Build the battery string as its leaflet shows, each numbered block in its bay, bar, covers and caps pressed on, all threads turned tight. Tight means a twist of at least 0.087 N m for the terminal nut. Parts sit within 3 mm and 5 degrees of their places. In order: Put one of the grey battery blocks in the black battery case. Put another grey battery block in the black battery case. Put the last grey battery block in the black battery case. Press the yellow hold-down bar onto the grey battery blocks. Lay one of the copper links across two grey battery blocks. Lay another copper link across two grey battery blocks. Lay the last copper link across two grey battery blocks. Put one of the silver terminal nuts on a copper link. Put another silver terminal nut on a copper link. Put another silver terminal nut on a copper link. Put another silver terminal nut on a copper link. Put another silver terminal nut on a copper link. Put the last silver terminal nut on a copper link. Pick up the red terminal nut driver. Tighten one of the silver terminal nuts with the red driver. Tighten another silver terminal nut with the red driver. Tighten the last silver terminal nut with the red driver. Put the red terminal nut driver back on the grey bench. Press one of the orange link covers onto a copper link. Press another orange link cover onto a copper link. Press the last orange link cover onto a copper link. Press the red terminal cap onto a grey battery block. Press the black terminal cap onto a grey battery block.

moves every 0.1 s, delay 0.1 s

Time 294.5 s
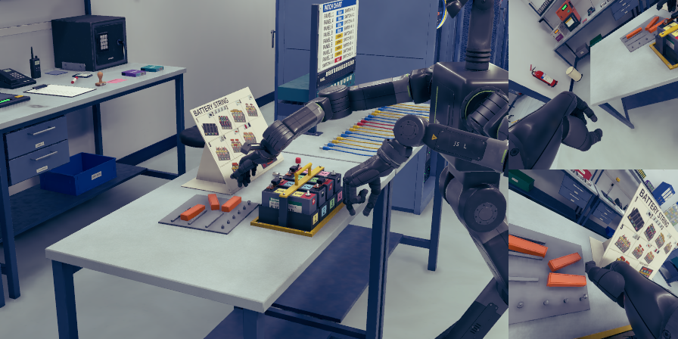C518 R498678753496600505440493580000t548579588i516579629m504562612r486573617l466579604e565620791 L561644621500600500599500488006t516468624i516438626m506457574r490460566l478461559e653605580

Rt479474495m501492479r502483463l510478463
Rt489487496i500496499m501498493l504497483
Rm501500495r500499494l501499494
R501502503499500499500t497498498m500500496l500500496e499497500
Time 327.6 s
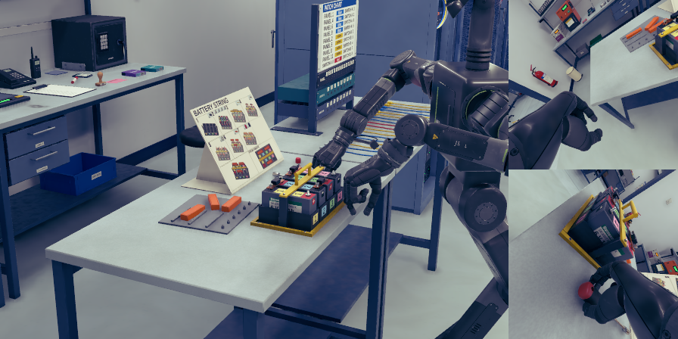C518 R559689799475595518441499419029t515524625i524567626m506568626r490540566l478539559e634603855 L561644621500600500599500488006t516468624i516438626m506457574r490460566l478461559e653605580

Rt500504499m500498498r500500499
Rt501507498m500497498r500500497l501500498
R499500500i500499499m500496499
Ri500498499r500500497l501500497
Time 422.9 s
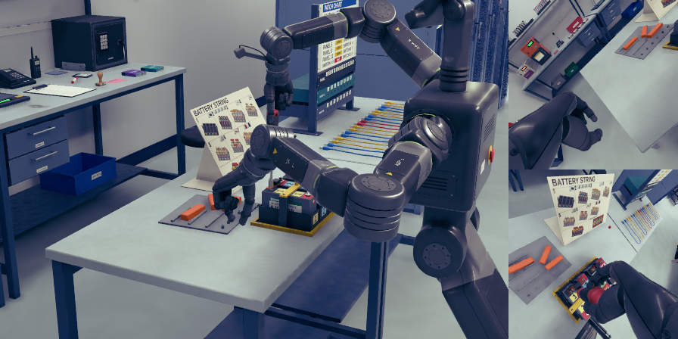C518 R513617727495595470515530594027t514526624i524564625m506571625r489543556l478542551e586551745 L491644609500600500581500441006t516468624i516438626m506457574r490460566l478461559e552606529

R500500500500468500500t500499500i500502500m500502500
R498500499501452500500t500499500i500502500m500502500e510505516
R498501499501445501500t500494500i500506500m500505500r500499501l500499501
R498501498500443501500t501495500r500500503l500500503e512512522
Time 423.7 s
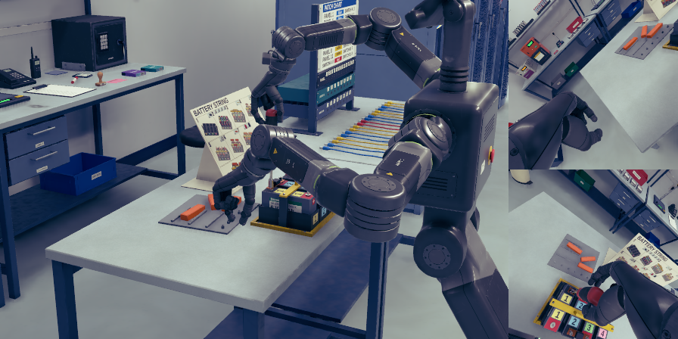C518 R513618726526596487413529541041t514519624i524573625m506577626r490541561l478540555e593559759 L491644609500600500581500441006t516468624i516438626m506457574r490460566l478461559e552606529

R503499498500443501500l501499503e499524513
R503499499500446501500r500500502l500500502
R502499499500465501500r500500501
R502499500499486501500
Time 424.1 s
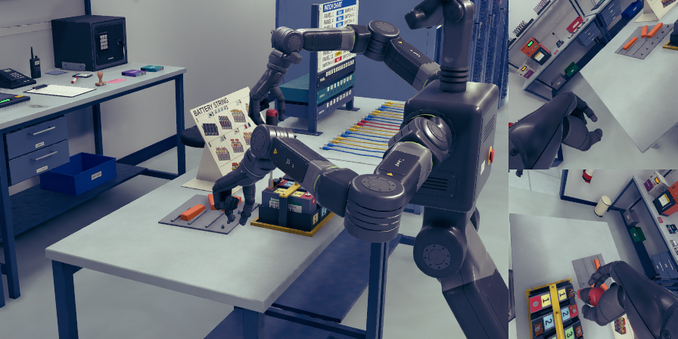C518 R513618726526596510411528465039t515520624i524573626m506574625r490540566l479539559e592569764 L491644609500600500581500441006t516468624i516438626m506457574r490460566l478461559e552606529

hold
hold
hold
hold
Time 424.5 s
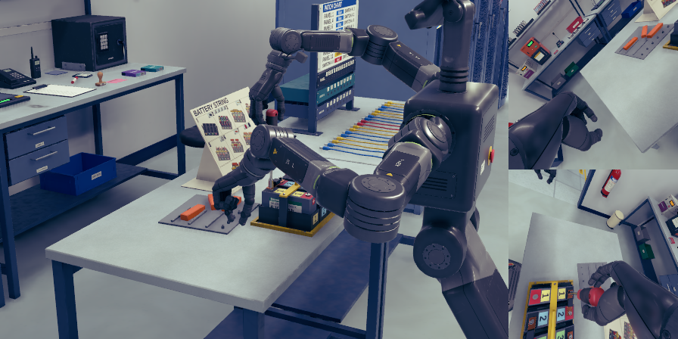C518 R513618726523596512415526454039t515520624i524573626m506574625r490540566l478539560e592571765 L491644609500600500581500441006t516468624i516438626m506457574r490460566l478461559e552606529

hold
Rt501509500i498495500m497494501
R501499501i499495501
Ri499494501m498494501
Rt501508500i500494501m499493501
Rt501511499
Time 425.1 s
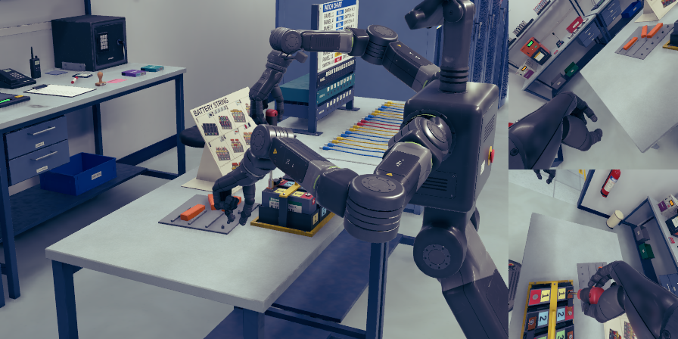C518 R513618726523596512415526454030t515525625i522569627m503570627r490540566l478539560e592571765 L491644609500600500581500441006t516468624i516438626m506457574r490460566l478461559e552606529

R501500501t502515497i499494500m500492500
Rt501517496i499493499m501491498
Rt501516496
Rt500516496
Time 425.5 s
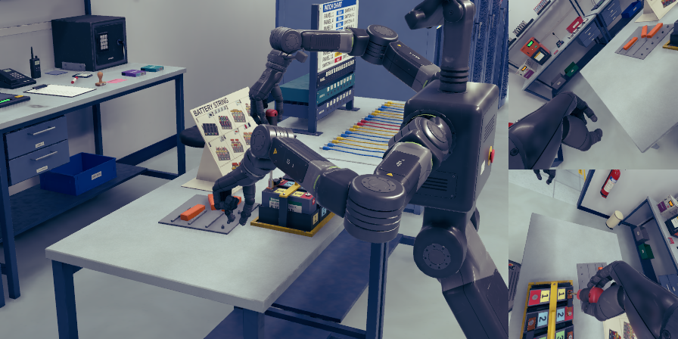C518 R513618726523597512415526454028t517526626i522567628m502569629r490540566l478539560e592571765 L491644609500600500581500441006t516468624i516438626m506457574r490460566l478461559e552606529

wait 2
R502500501500498499500
R502499501501495499500
R502496501
R502493501
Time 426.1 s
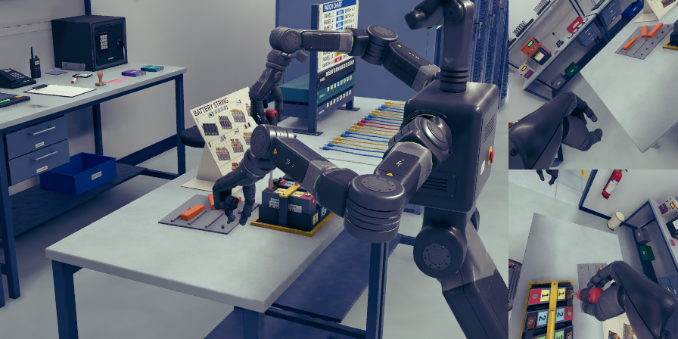C518 R513618726523596513417526451027t517526626i522567628m503569629r490540566l478539560e592571765 L491644609500600500581500441006t516468624i516438626m506457574r490460566l478461559e552606529

R502492500e500494497
R502493500e500494497
R502494501e499496498
Re499499499
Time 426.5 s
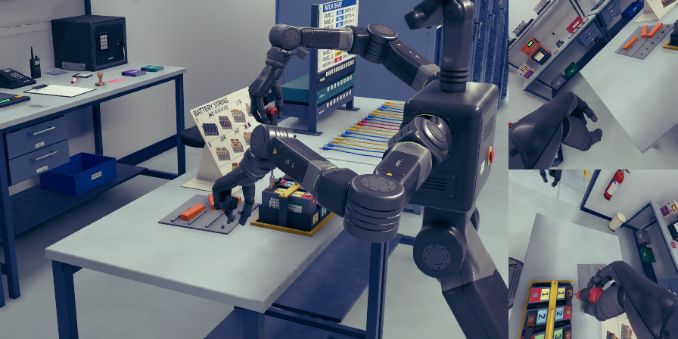C518 R513615726523596514417527450027t517526625i522567628m503569629r490540566l478539560e592570764 L491644609500600500581500441006t516468624i516438626m506457574r490460566l478461559e552606529

hold
hold
hold
R501494500
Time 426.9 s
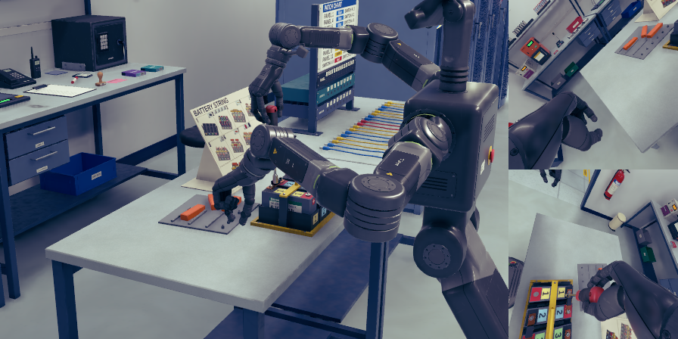C518 R513615726523596514418527450027t517526625i522567628m503569629r490540566l478539560e592570764 L491644609500600500581500441006t516468624i516438626m506457574r490460566l478461559e552606529

R501488500
R502484501499499500500
R504484504500496500500
R510491516500487501500
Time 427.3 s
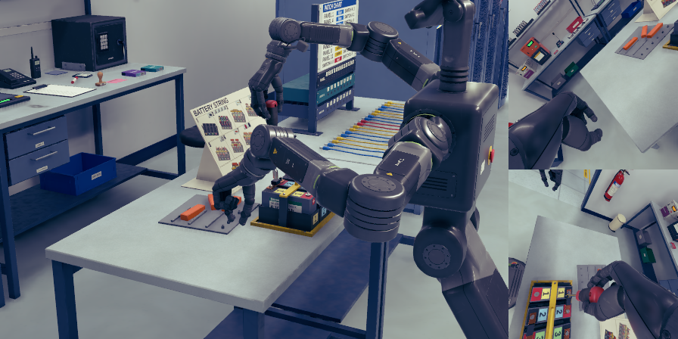C518 R514610726523596514418527449027t517526625i522568628m503569629r490540566l478539560e592569764 L491644609500600500581500441006t516468624i516438626m506457574r490460566l478461559e552606529

R517500528500477501500e513510514
R521507533499473501500e515514517
R519507530499475501500
R512506519500484500500
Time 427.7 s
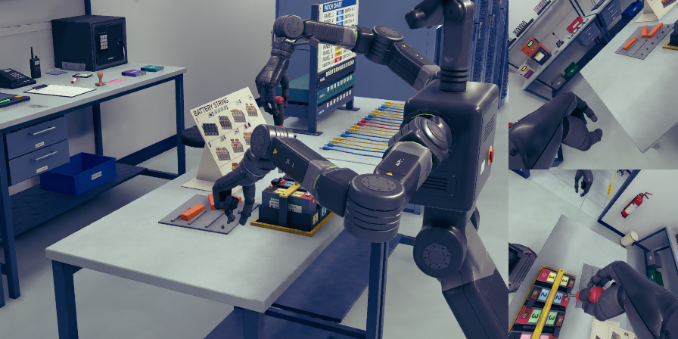C518 R520611737516597520438525426027t517526625i522568628m503569629r490540566l478539560e596572769 L491644609500600500581500441006t516468624i516438626m506457574r490460566l478461559e552606529

R506506508500492500500
R502503501
hold
hold
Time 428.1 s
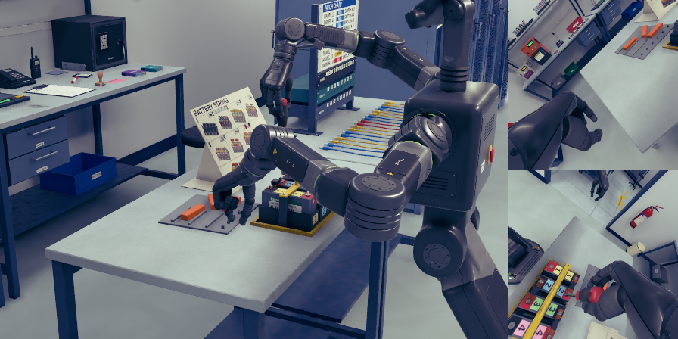C518 R522613740513597521446525419027t517526625i522568628m503569629r490540566l478539560e598575771 L491644609500600500581500441006t516468624i516438626m506457574r490460566l478461559e552606529

hold
hold
hold
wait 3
R502499503498500502500
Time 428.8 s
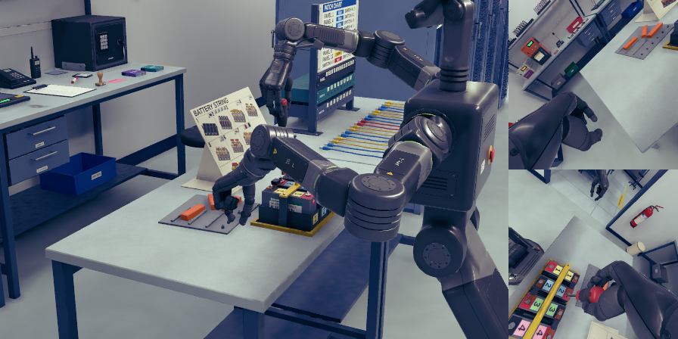C518 R522613740514597521446525420027t517526625i522568628m503569629r490540566l478539560e598575771 L491644609500600500581500441006t516468624i516438626m506457574r490460566l478461559e552606529

R503500504496500504500
R503501504497501504500
hold
R501500501
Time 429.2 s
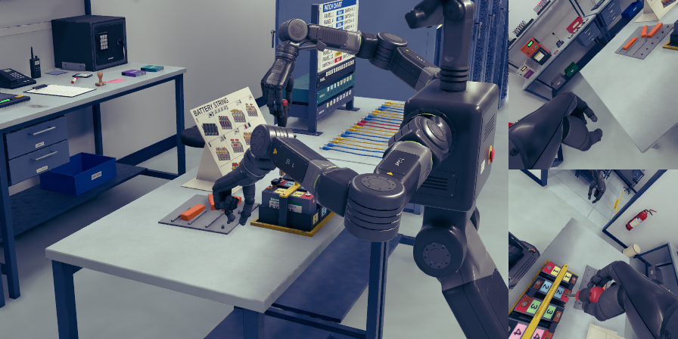C518 R522614741509598518445520419027t517526625i522568628m503569629r490540566l478539560e601577773 L491644609500600500581500441006t516468624i516438626m506457574r490460566l478461559e552606529

R501500500
hold
hold
hold
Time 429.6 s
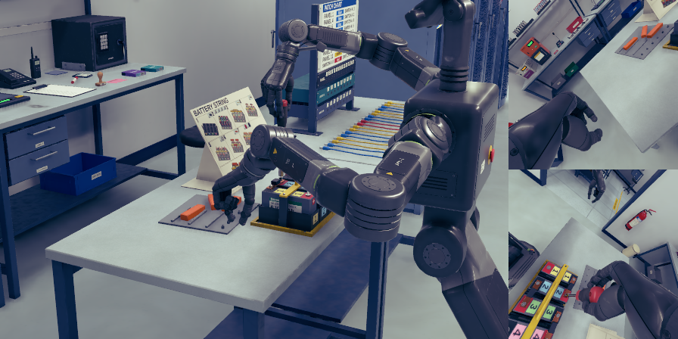C518 R522614741509598518444520419027t517526625i522568628m503569629r490540566l478539560e601577773 L491644609500600500581500441006t516468624i516438626m506457574r490460566l478461559e552606529

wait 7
R501500500
R501501500
R501502500
hold
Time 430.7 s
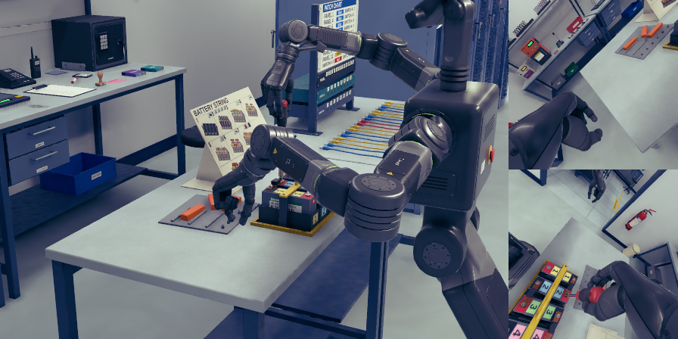C518 R522614741509598518444520419027t517526625i522568628m503569629r490540566l478539560e601577773 L491644609500600500581500441006t516468624i516438626m506457574r490460566l478461559e552606529

R501501500
hold
R501500501
R501500501
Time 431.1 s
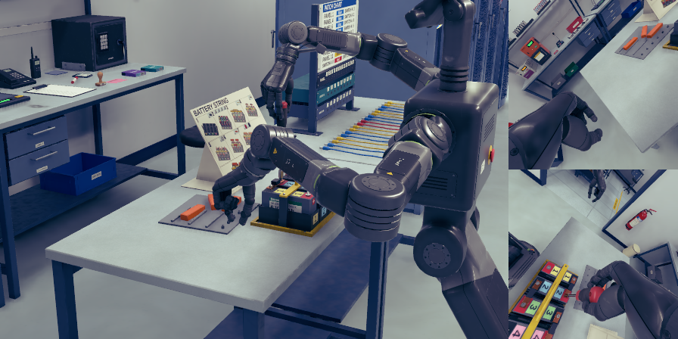C518 R522615741510598518444520419027t517527625i522568628m503569629r490540566l478539560e601578773 L491644609500600500581500441006t516468624i516438626m506457574r490460566l478461559e552606529

hold
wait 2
R502500500
hold
R501500501
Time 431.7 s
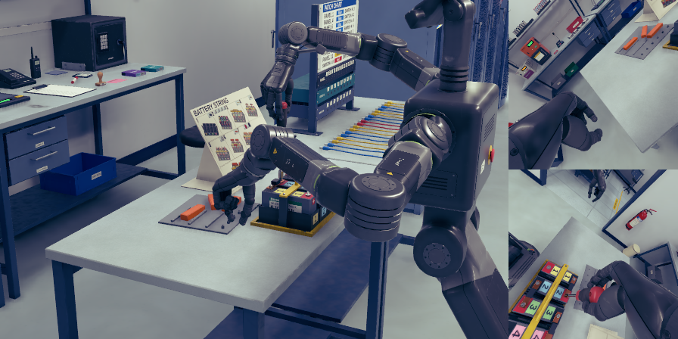C518 R522616741509598518444520419027t517527625i522568628m503569629r490540566l478539560e601578773 L491644609500600500581500441006t516468624i516438626m506457574r490460566l478461559e552606529

R501500501
hold
hold
hold
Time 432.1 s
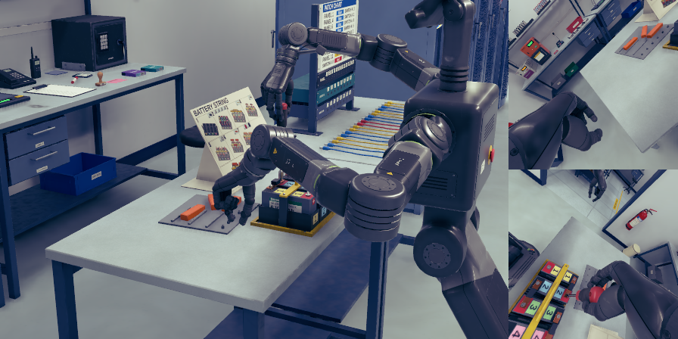C518 R522616741510598518444520419027t517527625i522568628m503569629r490540566l478539560e601578773 L491644609500600500581500441006t516468624i516438626m506457574r490460566l478461559e552606529

R501500501
R501501501
R501502501
R502502500
R502502500
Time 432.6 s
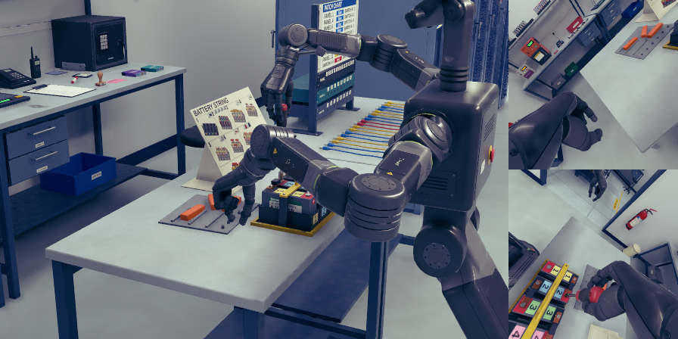C518 R522617741510598518444520419027t517526625i522568628m503569629r490540566l478539560e601579774 L491644609500600500581500441006t516468624i516438626m506457574r490460566l478461559e552606529

hold
R501500501
hold
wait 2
R501500501500505500500
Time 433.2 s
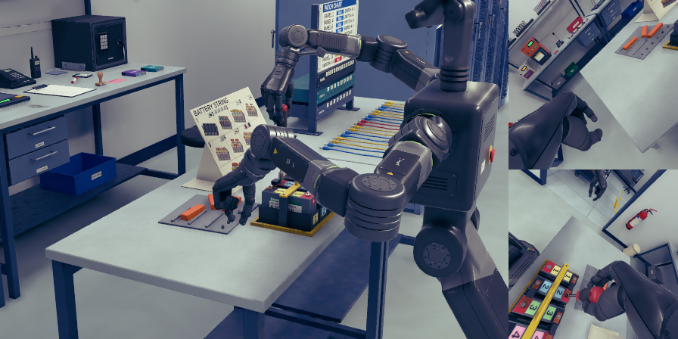C518 R522618741509598518444520419027t517526625i522567628m503569629r490540566l478539560e601579774 L491644609500600500581500441006t516468624i516438626m506457574r490460566l478461559e552606529

R500500501500513500500
R499500501500529500500e511490502
R499500501500545500500
R499500502499552500500e514480499
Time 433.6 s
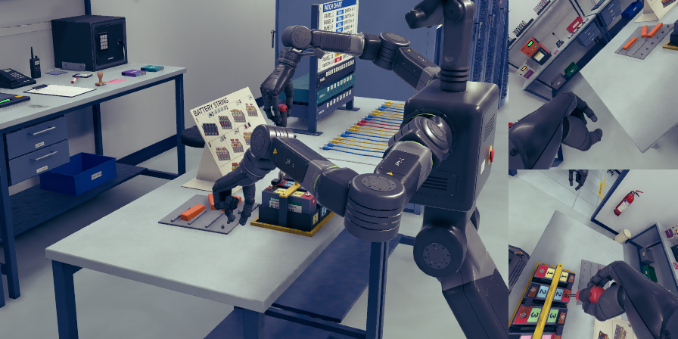C518 R521618741515598514423520439027t516526625i522567628m503569629r490540566l478539560e603577774 L491644609500600500581500441006t516468624i516438626m506457574r490460566l478461559e552606529

R499500502499554500500
R499500502500554500500
R498500502500554500500e496478488
R499500504500554500500
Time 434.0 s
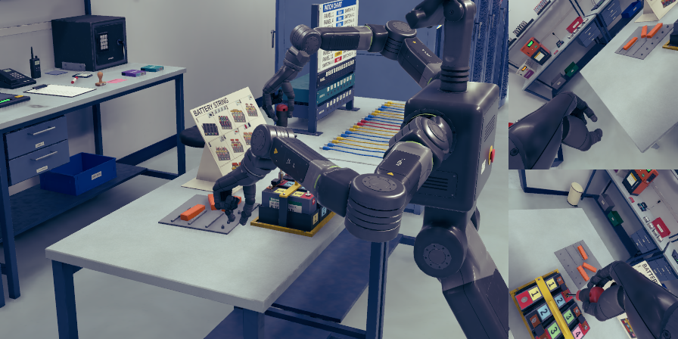C518 R521618741520598500403520510027t516526625i522567628m503569629r490540566l478539560e607569773 L491644609500600500581500441006t516468624i516438626m506457574r490460566l478461559e552606529

R500500504500554500500e487478481
R500500504500554500500e483480479
R501500504500554500500e480484478
R502500504500554500500e478487477
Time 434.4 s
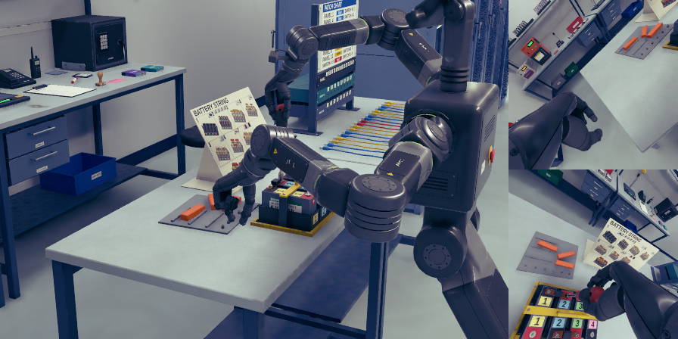C518 R520618742514598486439520576027t516527625i522567628m503569629r490540566l478539560e602560765 L491644609500600500581500441006t516468624i516438626m506457574r490460566l478461559e552606529

R502500503499553500500e477491477
R503500503499555500500
R503500503500554499500
R503500502500554499500e478501481
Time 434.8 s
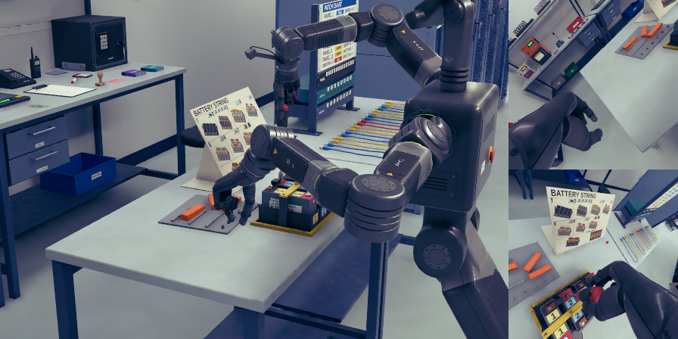C518 R520617743499598479510521597027t516527625i522567628m503569629r490540566l478539560e593556757 L491644609500600500581500441006t516468624i516438626m506457574r490460566l478461559e552606529

R504500501500554500500
R504500501500554500500
R504500501499549500500e486506490
R503500500499532500500
